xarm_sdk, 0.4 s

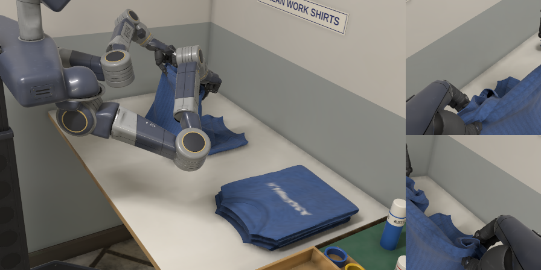R 546 -83 1036, 7 25 -97, 95 28 14, 0, tips 20 41 123, 26 54 126, 6 46 123, -10 43 56, -22 42 51. L 546 134 1035, 8 -25 -97, -95 27 -14, 0, tips 16 -43 122, 19 -58 126, 5 -54 125, -10 -43 56, -22 -42 51. Base. Camera -310 -1312 1692, 51 72 -47, 83 -55 7
right.set_servo_cartesian([545.7, -82.9, 1035.5, 171.9, -12.6, 108.5])
right.set_gripper_position(0)
right.move_thumb(20.2, 41.2, 122.9)
right.move_index(26.1, 54.1, 126.4)
right.move_middle(5.9, 46.3, 123.1)
right.move_ring(-9.9, 42.6, 55.9)
right.move_little(-21.9, 41.9, 50.9)
left.set_servo_cartesian([545.8, 133.5, 1034.6, -171.5, -12.5, -107.7])
left.set_gripper_position(0)
left.move_thumb(16.2, -43.4, 121.8)
left.move_index(19.2, -57.7, 125.7)
left.move_middle(5.3, -54.1, 124.8)
left.move_ring(-9.8, -42.7, 55.9)
left.move_little(-21.8, -42.0, 51.1)
base.move(0.0, 0.0, 0.0)

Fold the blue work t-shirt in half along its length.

right.set_servo_cartesian([510.0, -82.2, 1068.2, 169.0, -11.5, 108.9])
right.move_thumb(20.1, 74.9, 103.8)
right.move_index(17.6, 31.3, 115.3)
right.move_middle(4.1, 32.9, 114.1)
right.move_ring(-10.2, 42.4, 56.0)
right.move_little(-21.3, 41.8, 50.9)
left.set_servo_cartesian([510.0, 133.3, 1067.2, -168.8, -11.7, -108.5])
left.move_thumb(19.8, -73.5, 104.7)
left.move_index(19.7, -36.0, 115.8)
left.move_middle(5.2, -36.8, 114.3)
left.move_ring(-9.8, -42.6, 56.0)
left.move_little(-21.2, -41.2, 51.8)
base.move(-0.1, 0.0, 0.0)
